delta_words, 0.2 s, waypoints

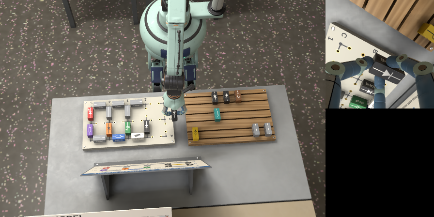R 37 1583 821, 1 100 0, 7 0 -100, 24, tips 0 -20 146, 18 10 146, -17 10 146. Base. Camera 2478, -1 89 46, 100 1 0

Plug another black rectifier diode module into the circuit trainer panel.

R left 54 down 1 away 22 tipaway 0 close 15t500507497i490495495m511494495 B500500500
